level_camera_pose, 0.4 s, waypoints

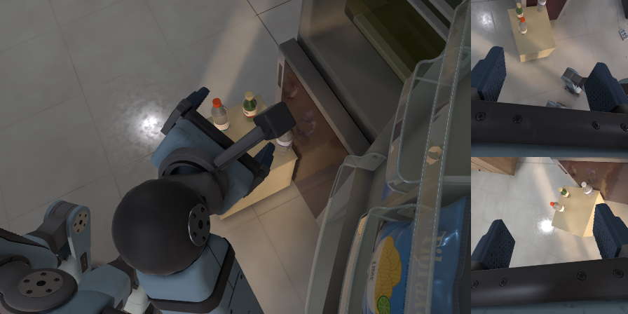R -37 373 179, 25 59 77, 74 39 -55, 94. L -570 372 525, 76 65 0, 7 -8 -99, 94. Camera 1732, -7 93 36, 100 8 0
R491593295525559577574539445094 L357593381576565500507492401094

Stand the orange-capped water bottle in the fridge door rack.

R491592295 L358592381
